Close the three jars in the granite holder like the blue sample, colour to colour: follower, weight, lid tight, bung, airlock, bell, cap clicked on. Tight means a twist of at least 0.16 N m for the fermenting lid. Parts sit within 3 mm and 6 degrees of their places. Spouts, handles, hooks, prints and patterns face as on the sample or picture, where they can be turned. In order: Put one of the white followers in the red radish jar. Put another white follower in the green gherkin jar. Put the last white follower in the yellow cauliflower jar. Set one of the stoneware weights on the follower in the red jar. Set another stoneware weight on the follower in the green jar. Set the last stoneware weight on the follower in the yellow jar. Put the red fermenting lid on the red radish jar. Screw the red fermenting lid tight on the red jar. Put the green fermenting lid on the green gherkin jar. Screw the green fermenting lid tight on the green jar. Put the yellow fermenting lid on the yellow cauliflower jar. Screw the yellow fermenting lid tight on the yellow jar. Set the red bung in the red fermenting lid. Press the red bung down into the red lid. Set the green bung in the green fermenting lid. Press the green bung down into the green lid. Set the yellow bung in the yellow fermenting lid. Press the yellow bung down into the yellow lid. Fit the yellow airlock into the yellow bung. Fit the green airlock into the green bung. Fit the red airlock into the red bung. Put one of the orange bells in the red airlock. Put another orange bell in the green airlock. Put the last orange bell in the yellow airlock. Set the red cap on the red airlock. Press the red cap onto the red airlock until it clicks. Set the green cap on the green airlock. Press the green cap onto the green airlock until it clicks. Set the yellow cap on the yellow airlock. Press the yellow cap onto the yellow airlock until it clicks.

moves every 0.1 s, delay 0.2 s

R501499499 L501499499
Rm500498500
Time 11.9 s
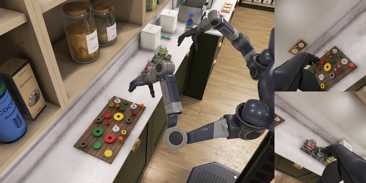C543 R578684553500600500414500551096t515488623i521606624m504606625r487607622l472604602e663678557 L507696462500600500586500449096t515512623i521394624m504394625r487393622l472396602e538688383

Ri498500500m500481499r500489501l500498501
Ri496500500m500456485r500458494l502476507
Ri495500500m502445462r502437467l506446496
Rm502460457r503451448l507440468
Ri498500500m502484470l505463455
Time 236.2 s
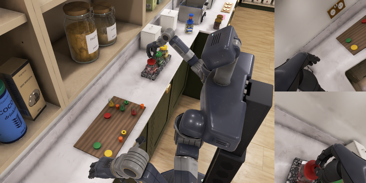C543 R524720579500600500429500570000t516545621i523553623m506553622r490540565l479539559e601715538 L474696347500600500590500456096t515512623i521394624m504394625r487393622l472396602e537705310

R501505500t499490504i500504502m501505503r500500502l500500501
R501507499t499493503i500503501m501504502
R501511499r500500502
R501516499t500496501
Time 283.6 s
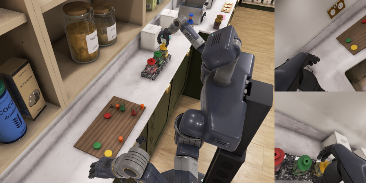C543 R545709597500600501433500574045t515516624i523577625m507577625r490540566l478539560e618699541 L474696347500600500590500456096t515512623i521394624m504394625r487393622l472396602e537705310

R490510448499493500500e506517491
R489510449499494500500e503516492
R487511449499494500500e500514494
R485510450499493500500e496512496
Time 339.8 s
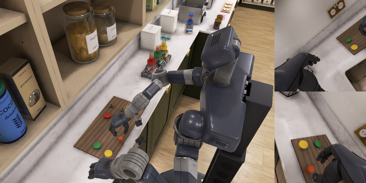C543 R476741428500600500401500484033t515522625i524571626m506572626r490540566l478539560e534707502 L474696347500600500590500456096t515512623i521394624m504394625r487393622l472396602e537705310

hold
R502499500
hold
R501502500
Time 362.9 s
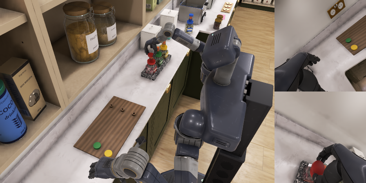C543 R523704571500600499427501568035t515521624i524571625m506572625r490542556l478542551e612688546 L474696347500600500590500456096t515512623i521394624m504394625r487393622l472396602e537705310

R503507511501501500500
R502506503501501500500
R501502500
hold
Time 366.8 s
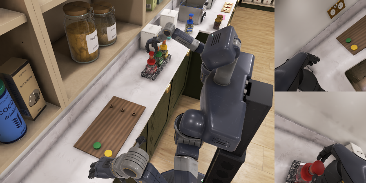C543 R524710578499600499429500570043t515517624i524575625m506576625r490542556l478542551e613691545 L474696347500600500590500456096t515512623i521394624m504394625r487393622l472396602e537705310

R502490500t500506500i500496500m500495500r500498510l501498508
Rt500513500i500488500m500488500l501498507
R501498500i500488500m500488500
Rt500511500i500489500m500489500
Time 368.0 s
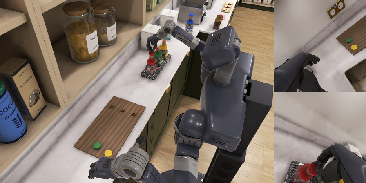C543 R524707579500600500429500570003t516540622i523558624m506558624r490540565l478539559e613689545 L474696347500600500590500456096t515512623i521394624m504394625r487393622l472396602e537705310

R501504499m500504502
R501505500
R501506500
R501511499
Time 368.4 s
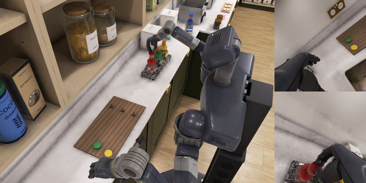C543 R524708579500600500429500570012t515533624i524561625m506561625r490540566l478539560e613690545 L474696347500600500590500456096t515512623i521394624m504394625r487393622l472396602e537705310

R501517500
R501521500
R501525501t500500501
R501526501
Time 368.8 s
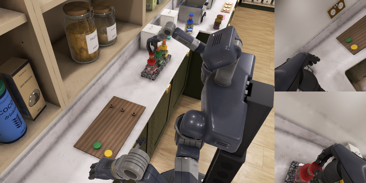C543 R524709578498600501429498570013t515533624i524560625m506561625r490540566l478539560e613691545 L474696346500600500590500456096t515512623i521394624m504394625r487393622l472396602e537705310

Rt501506499i500497499m500497499r500500499l501500499
Rt501511497i499493498m500493498r500500497l501500497
Rt502514495i499492497m500492497
R500525503t501513496i499491498m500496498
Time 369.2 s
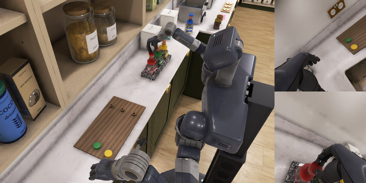C543 R524709578498600501429497570009t515535623i524562625m506557624r490540564l479539558e613692545 L474696346500600500590500456096t515512623i521394624m504394625r487393622l472396602e537705310

R500519503t501508498i499494499m500501500e502503499
R499510503t500497501i500501501m500506502r500500502l500500502e501498500
R502494501t499488504i501508503m500508503e498491502
R502480497t499484504i501512503m500510503r500500502e497486503
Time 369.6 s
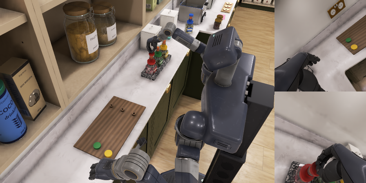C543 R524709579499600500429500570000t515541621i523555623m506557623r490540564l479539558e613691545 L474696347500600500590500456096t515512623i521394624m504394625r487393622l472396602e537705310

R496477482500497500500t500480502i501518501m500515501l500500501e495487503
R491487465500495500500t500480500i500519500m500519500r500500501l500500501e494493502
R487500456500493500500m500514500e494501501
R485508453500492500500e492505501
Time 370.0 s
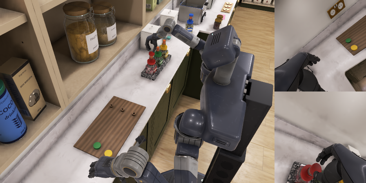C543 R522703571500600499426500568038t515520625i524574626m506574625r490540566l479539559e611686546 L474696347500600500590500456096t515512623i521394624m504394625r487393622l472396602e537705310

R485512452500492500500e490506501
R485513452500493500500
R485512452500493500500
R485512452500492500500
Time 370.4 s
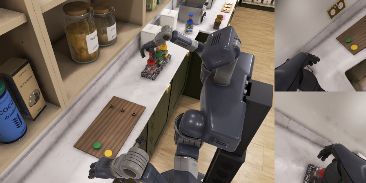C543 R515707550500600500419500558052t515513624i524581625m506581625r490540566l479539560e607689546 L474696347500600500590500456096t515512623i521394624m504394625r487393622l472396602e537705310

R485512452499492500500e479503501
R485512452499492500500e477501501
R484512453500492500500e472502500
R483512453500492500500e467502498
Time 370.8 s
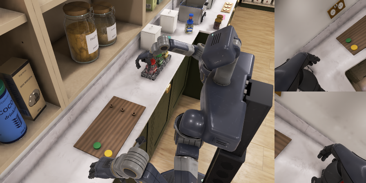C543 R507713528500600500412500548053t515513624i524581625m506581625r490540566l479539560e597690547 L474696347500600500590500456096t515512623i521394624m504394625r487393622l472396602e537705310

R482512454500493500500e466502497
R482512454500493501500e464502494
R481512454499492501500e464502492
R480512455499492500500
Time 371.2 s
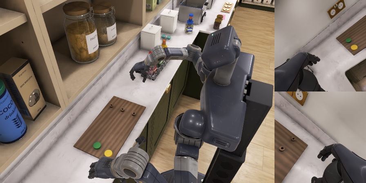C543 R499718508500600500407500538053t515513624i524581625m506581625r490540566l479539560e582691545 L474696347500600500590500456096t515512623i521394624m504394625r487393622l472396602e537705310

R479512455500492500500
R479512455500492500500
R478512456500492501500e462502480
R477512457500493501500e464500479
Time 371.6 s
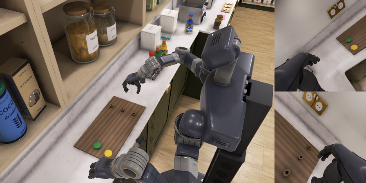C543 R489724487501600500403501526053t515513624i524581625m506581625r490540566l479539560e564693539 L474696347500600500590500456096t515512623i521394624m504394625r487393622l472396602e537705310

R476512457500493501500e465499477
R476512458500492501500
R475511458499492500500
R474511459499492500500
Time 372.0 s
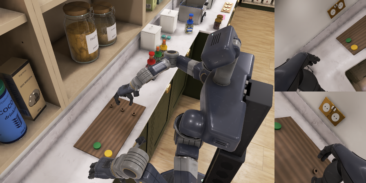C543 R477730468500600500401500514053t515513624i524581625m506581625r490540566l479539560e548693528 L474696347500600500590500456096t515512623i521394624m504394625r487393622l472396602e537705310

R474511459500492501500e473500469
R474512459500493501500e475499467
R473512459499493501500e477500465
R473511459499492501500
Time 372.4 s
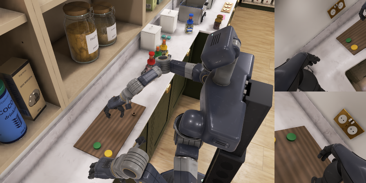C543 R463736446501600500400501501053t515513624i524581625m506581625r490540566l479539560e535693514 L474696347500600500590500456096t515512623i521394624m504394625r487393622l472396602e537705310

R473511460500492501500
R473511461500493501500
R475510463500493501500e487500459
R479509468499494501500e490497464
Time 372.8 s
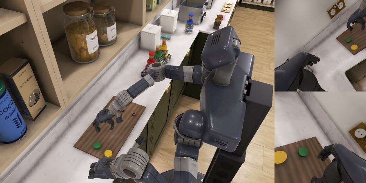C543 R451742428501600500401501489053t515513624i524581625m506581625r490540566l479539560e527694496 L474696347500600500590500456096t515512623i521394624m504394625r487393622l472396602e537705310

R485505478499496501500
R491502488
R496500495500499501500
hold
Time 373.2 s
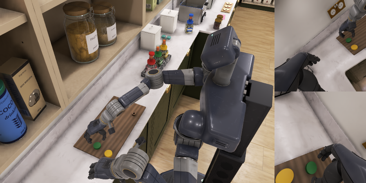C543 R445744419500600500401500484053t515513624i524581625m506581625r490540566l479539560e523693483 L474696347500600500590500456096t515512623i521394624m504394625r487393622l472396602e537705310

hold
hold
hold
hold
R502499501
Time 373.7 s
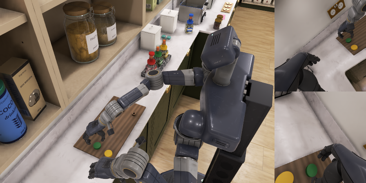C543 R444744419500600500401500483053t515513624i524581625m506581625r490540566l479539560e523693483 L474696347500600500590500456096t515512623i521394624m504394625r487393622l472396602e537705310

R502499502
hold
hold
hold
R502504500
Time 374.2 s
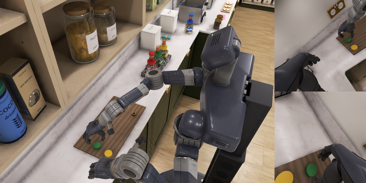C543 R444744419500600500401500483053t515513624i524581625m506581625r490540566l479539560e523693483 L474696347500600500590500456096t515512623i521394624m504394625r487393622l472396602e537705310

R502510500
R502517500
R502522500499500500500
R502518500
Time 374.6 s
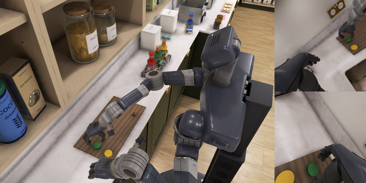C543 R444749419500600500401500483053t515513624i524581625m506581625r490540566l479539560e524695483 L474696347500600500590500456096t515512623i521394624m504394625r487393622l472396602e537705310

R502511501t500505500i500496500m500496500
R501504501t500506500i500495500m500495500
Ri500495500m500495500
R502499500t500504500i500495500m500495500
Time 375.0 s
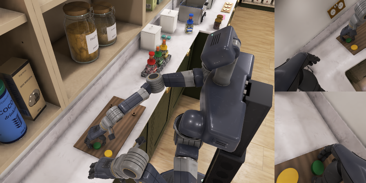C543 R444755419500600499401500483046t515516624i524578625m506577625r490540566l479539560e525698482 L474696347500600500590500456096t515512623i521394624m504394625r487393622l472396602e537705310

Rt500503500i500495500m500495500
Rt500503500i500495500m500495500
Rt500499500i500495500m500495500
Rt500501500i500499500m500499500
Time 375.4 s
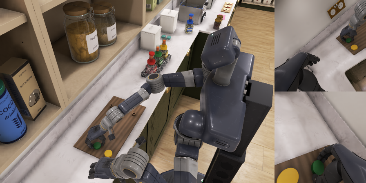C543 R445755419500600499401500483038t515519624i524572625m506572626r490540566l479539560e525698482 L474696347500600500590500456096t515512623i521394624m504394625r487393622l472396602e537705310

Rt501507499i500499499m500498499r500500499l500500499
Rt501513498i500498499m500497498r500500497l500500497
Rt501513498i499496499m500495498l501500497
Ri499494499m500494498r500500497
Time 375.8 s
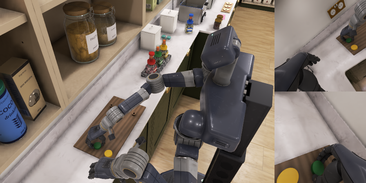C543 R445754419500600499401500483035t515521624i524572625m506571625r490540564l479539558e525698482 L474696347500600500590500456096t515512623i521394624m504394625r487393622l472396602e537705310

R501493501r500500497l501501498
R502485501l501500498
R504474504500501500500r500500497l500500498e497486506
R508466510r500500497l500500498
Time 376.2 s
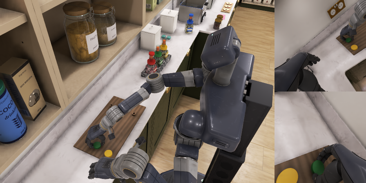C543 R445752419500600499401500483035t515521624i524571625m506571625r491540561l479540555e524697483 L474696347500600500590500456096t515512623i521394624m504394625r487393622l472396602e537705310

R515468522500503500500
R523474533500505500500t500511498r499501498l500501498
R527481540500506500500e512496541
R529487543500507500500e515497541
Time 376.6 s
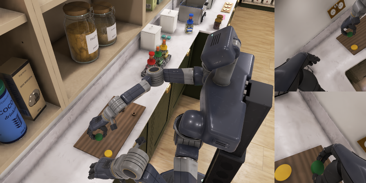C543 R451738428500600500401499488035t515521624i524571625m506571625r490540558l479540553e526693495 L474696347500600500590500456096t515512623i521394624m504394625r487393622l472396602e537705310

R530489544500507499500r500501499l500501499e519501540
R531489544500507499500e521502537
R530490544500507499500e524499537
R530490544500507499500r500501499e526499535
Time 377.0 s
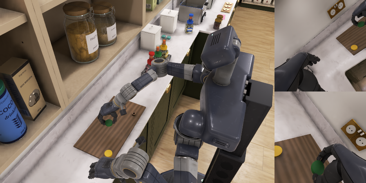C543 R463733447499600499400499499035t515521624i524571625m506571625r490541557l478541552e535692513 L474696347500600500590500456096t515512623i521394624m504394625r487393622l472396602e537705310

R530489544501507499500e528499533
R530489544501507499500e531498532
R530489544500507500500e534499530
R529489545500507500500e536501527
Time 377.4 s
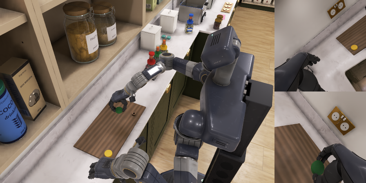C543 R476728467500600500400500510035t515521624i524571625m506571625r490542556l478541551e547692528 L474696347500600500590500456096t515512623i521394624m504394625r487393622l472396602e537705310

R528490545500506499500e538499525
R527490545500506499500
R526489546500507500500
R526489545500507500500
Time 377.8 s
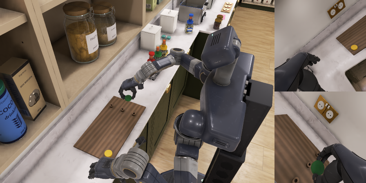C543 R488724487499600500402500520035t515521624i524571625m506571625r490542556l478541551e565692540 L474696347500600500590500456096t515512623i521394624m504394625r487393622l472396602e537705310

R526489546500507499500e542498513
R525489546500507499500e541496510
R524489546500507500500e541498507
R524490547500507500500e539501503
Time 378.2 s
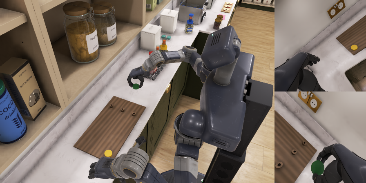C543 R499719507500600499405500530035t515521624i524571625m506571625r490542556l478541551e584692546 L474696347500600500590500456096t515512623i521394624m504394625r487393622l472396602e537705310

R523489547500507500500e537500501
R522489547500507499500e533498500
R521489548501507499500e530498499
R520489548501507500500e528498498
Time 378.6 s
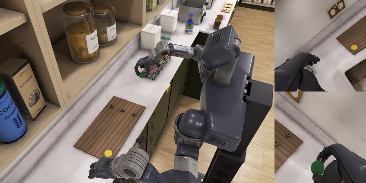C543 R509714528500600499409500540035t515521624i524571625m506571625r490542556l478541551e601692546 L474696347500600500590500456096t515512623i521394624m504394625r487393622l472396602e537705310

R520489548500506500500e523498497
R520489548500507500500e519496497
R519489548501507500500
R518489548501507500500
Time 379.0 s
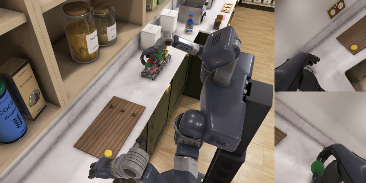C543 R518710550500600499413500550035t515521624i524571625m506571625r490542556l478541551e612691545 L474696347500600500590500456096t515512623i521394624m504394625r487393622l472396602e537705310

R518489548500507500500
R518489548500507500500e508493499
R518489548501507500500e506489500
R519489548501507500500e502489501
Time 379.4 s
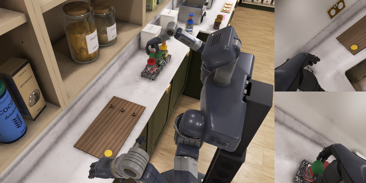C543 R527704574500600499420500560035t515521624i524571625m506571625r490542556l478541551e616689544 L474696347500600500590500456096t515512623i521394624m504394625r487393622l472396602e537705310

R519489548500507500500e498490502
R518490547500507500500e494490503
R515499542501506500500e495495502
R512507534501505500500e496499501
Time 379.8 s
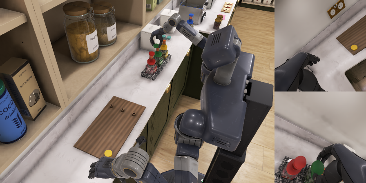C543 R534700593500600499426501567035t515521624i524571625m506571625r490542556l478541551e616684545 L474696347500600500590500456096t515512623i521394624m504394625r487393622l472396602e537705310

R508512519
R504513505
R502508499
hold
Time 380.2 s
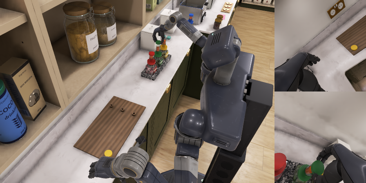C543 R538705603500600499429501570035t515521624i524571625m506571625r490542556l478541551e615686545 L474696347500600500590500456096t515512623i521394624m504394625r487393622l472396602e537705310

hold
hold
hold
R500500499
hold
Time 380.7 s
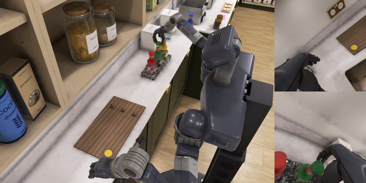C543 R537706603500600500429500570035t515521624i524571625m506571625r490542556l478541551e615686545 L474696347500600500590500456096t515512623i521394624m504394625r487393622l472396602e537705310

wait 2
R499501501495500497500
R497504503491500493500
R496506503490500491500
R497506502491500491500
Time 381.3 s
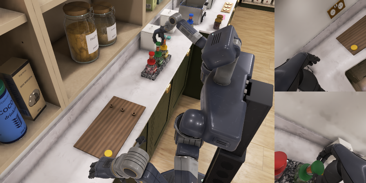C543 R537706603503600494429506570035t515521624i524571625m506571625r490542556l478541551e610683547 L474696347500600500590500456096t515512623i521394624m504394625r487393622l472396602e537705310

R499503500495500495500
R502502498
hold
R504500498
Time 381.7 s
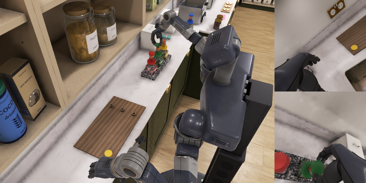C543 R536709604513598484430521569035t515521624i524571625m506571625r490542556l478541551e604680548 L473696347500600500590500456096t515512623i521394624m504394625r487393622l472396602e537705310

R503500497500500500500
R502500497
R502501497504500504500
R503501497508500508500
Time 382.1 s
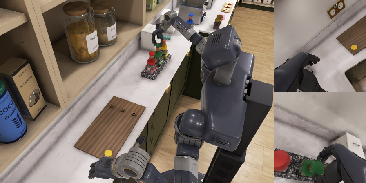C543 R537709603513598484430521569035t515521624i524571625m506571625r490542556l478541551e605681548 L474696347500600500590500456096t515512623i521394624m504394625r487393622l472396602e537705310

R505501497509500510500e526518493
R504501497509500509500e523515493
R502501498505500506500
hold
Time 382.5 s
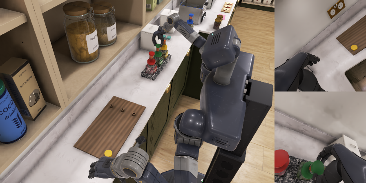C543 R538710603500600497429502570035t515521624i524571625m506571625r490542556l478541551e615688545 L474696347500600500590500456096t515512623i521394624m504394625r487393622l472396602e537705310

R500500499500500500500
hold
Rt501517496i499492498m500492498r500501500
R501500499t503534489i498483496m499484495r500500501l500500501
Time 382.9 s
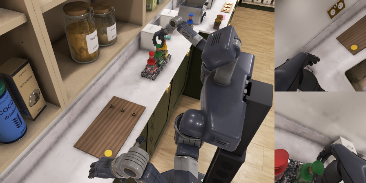C543 R537711602499600498429500570035t515521624i524571625m506571625r490542556l478541551e616689544 L474696347500600500590500456096t515512623i521394624m504394625r487393622l472396602e537705310

Rt503533489
Rt501511498i499495499m500495498
Rt500498500i500501500m501501500r500500499l500500499
Rt500496500i500503500m501503500
